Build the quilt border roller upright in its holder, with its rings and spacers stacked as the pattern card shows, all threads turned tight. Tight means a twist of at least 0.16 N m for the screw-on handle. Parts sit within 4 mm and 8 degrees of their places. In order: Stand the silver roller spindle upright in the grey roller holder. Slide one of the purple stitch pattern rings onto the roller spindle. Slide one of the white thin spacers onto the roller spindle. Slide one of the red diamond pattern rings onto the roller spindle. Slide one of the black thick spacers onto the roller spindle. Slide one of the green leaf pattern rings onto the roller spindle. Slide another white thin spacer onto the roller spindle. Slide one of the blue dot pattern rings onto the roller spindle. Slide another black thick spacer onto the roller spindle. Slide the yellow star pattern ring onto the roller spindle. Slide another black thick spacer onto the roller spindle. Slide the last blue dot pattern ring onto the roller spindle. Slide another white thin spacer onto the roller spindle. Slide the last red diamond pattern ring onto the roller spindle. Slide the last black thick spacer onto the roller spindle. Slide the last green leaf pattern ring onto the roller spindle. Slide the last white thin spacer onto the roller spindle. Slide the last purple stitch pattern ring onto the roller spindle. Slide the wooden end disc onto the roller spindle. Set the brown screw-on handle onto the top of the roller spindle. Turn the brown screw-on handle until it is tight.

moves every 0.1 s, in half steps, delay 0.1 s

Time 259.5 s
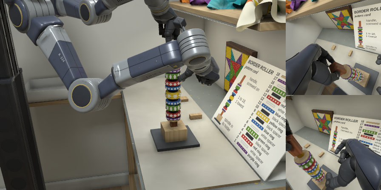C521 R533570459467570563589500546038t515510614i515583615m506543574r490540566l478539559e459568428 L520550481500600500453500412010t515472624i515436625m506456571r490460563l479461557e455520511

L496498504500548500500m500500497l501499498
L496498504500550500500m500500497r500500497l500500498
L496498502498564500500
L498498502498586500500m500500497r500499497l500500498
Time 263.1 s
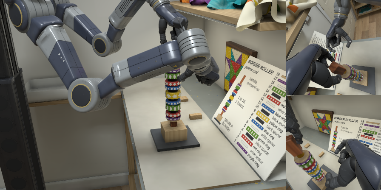C521 R533570459467570563589500546038t515510614i515583615m506543574r490540566l478539559e459568428 L520550481500600500424500565025t515481624i515426625m507457572r490461562l479461557e459553533

L498500500502400500500r500499502
L498498500502402500500
L496498502502402500500
L496498504502400500500
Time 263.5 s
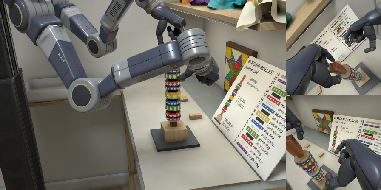C521 R533570459467570563589500546038t515510614i515583615m506543574r490540566l478539559e459568428 L520550481500600499401500488025t515481624i515426625m507456574r490460565l478461560e455548522

L498498502502402500500
L496498502502416500500
L496498502500434500500
L498498504500446500500
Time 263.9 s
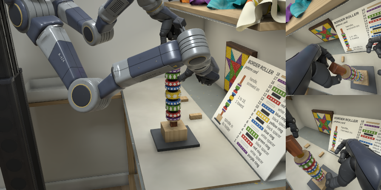C521 R533570459467570563589500546038t515510614i515583615m506543574r490540566l478539559e459568428 L520550481500600500430500429025t515481624i515426625m507456574r490460566l478461560e454532514

L496498504500450500500
L494498502500468498500
hold
hold
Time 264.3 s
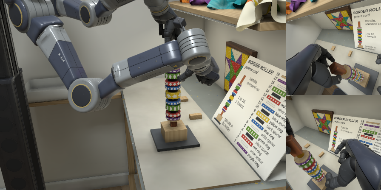C521 R533570459467570563589500546038t515510614i515583615m506543574r490540566l478539559e459568428 L520550481500600500453500412025t515481624i515426625m507456574r490460566l478461560e454521511

hold
hold
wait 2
L498500504
hold
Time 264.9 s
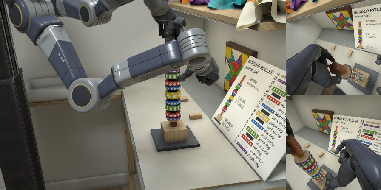C521 R533570459467570563589500546038t515510614i515583615m506543574r490540566l478539559e459568428 L520550481500600500453500412025t515481624i515426625m507456574r490460566l478461560e454521511

L496498506
hold
hold
Lt500495500i500505500
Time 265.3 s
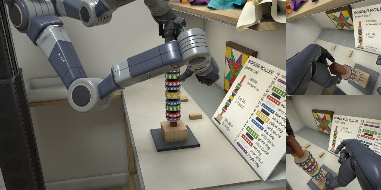C521 R533570459467570563589500546038t515510614i515583615m506543574r490540566l478539559e459568428 L520550481500600500453500412025t515481624i515426625m507456574r490460566l478461560e455521512

hold
Li500505500
Lt500496500i500505500
Li500505500
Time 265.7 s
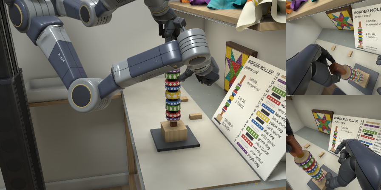C521 R533570459467570563589500546038t515510614i515583615m506543574r490540566l478539559e459568428 L520550481500600500453500412017t515476624i515431625m507456574r490460566l478461560e455521512

Lt500497500i500505500
Lt499496500i500505500
Lt499501500i500506500
Lt500494499i501507498
